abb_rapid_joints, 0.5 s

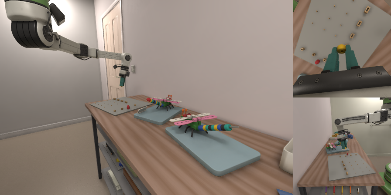R joints -42 86 94 65 -81 -95 34, 893 113 176, -12 18 -98, 83 55 0, 21. Torso joints 516. Base. Camera 154 -761 325, 75 62 -23, 63 -78 -1
MoveAbsJ [-42.5,85.8,94.4,64.8,-80.9,-94.6,33.7], vmax, fine, tool0;
g_MoveTo 21.5;
Set_torso [516.2];
Set_base [0.0,0.0,0.0];

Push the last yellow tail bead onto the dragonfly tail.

MoveAbsJ [-42.5,85.7,94.4,64.9,-80.9,-94.6,33.7], vmax, fine, tool0;
g_MoveTo 14.2;
Set_base [-2.3,-11.3,-1.6];
